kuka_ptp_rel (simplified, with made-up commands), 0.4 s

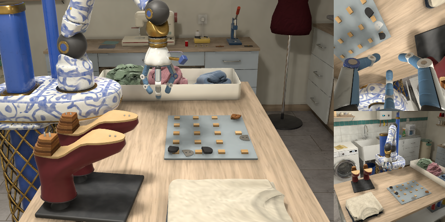R joints 23 19 -17 108 7 55 106, 397 -253 244, -1 1 -100, -85 -52 0, 48, tips 0 -32 146, 27 16 147, -27 16 147. Torso joints 591. Base. Camera 463 -1462 637, -3 93 -36, 100 3 -2

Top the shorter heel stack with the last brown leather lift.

PTP_REL {A1 -9.09, A2 6.25, A3 5.07, A4 -3.54, A5 -0.76, A6 -2.90, A7 3.34}
GRIP(47.5)
